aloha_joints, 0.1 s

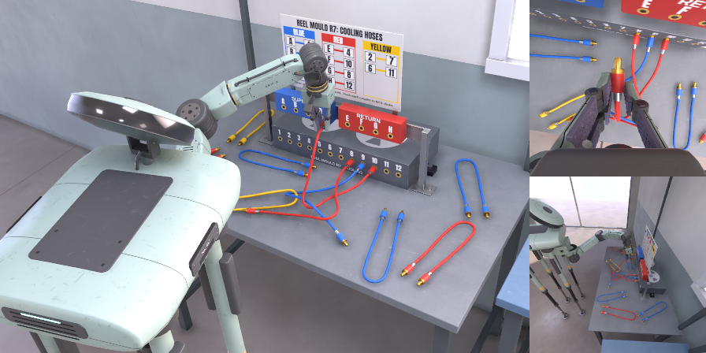R joints -22 114 77 80 -101 -100 -53, 778 -198 255, 21 -1 -98, -13 -99 -2, 16. Torso joints 615. Base. Camera -675 -619 1210, 73 32 -60, 32 -94 -11
[-0.391, 1.982, 1.348, 1.389, -1.762, -1.741, -0.919, 0.14, 0.615, 0.000, 0.000, 0.000]

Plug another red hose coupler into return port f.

[-0.251, 1.957, 1.392, 1.277, -1.737, -1.695, -0.807, 0.00, 0.614, 0.000, 0.001, 0.004]
